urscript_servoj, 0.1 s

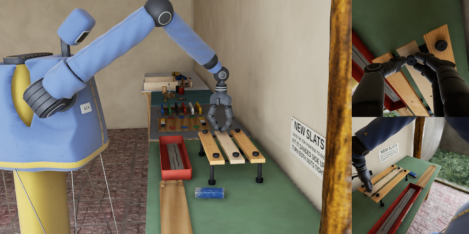R joints 130 -15 -129 87 -40 41 -150, 710 293 148, -1 1 -100, 97 -23 -1, 16, tips 0 -20 176, 15 19 178, -15 18 178. Torso joints 599. Base. Camera 925 -1608 650, -22 95 -23, 97 22 -3
servoj([2.2627, -0.2627, -2.2531, 1.5109, -0.6968, 0.7098, -2.6116])
rq_move(228)
set_thumb([0.000, -0.020, 0.176])
set_index([0.015, 0.019, 0.178])
set_middle([-0.015, 0.018, 0.178])
set_torso([0.599])
set_base([0.000, 0.000, 0.0000])

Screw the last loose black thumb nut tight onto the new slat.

servoj([2.2561, -0.2640, -2.2556, 1.5124, -0.6947, 0.7016, -2.6102])
rq_move(253)
set_thumb([0.000, -0.008, 0.171])
set_index([0.015, 0.009, 0.174])
set_middle([-0.015, 0.008, 0.174])
set_base([0.000, 0.000, -0.0001])
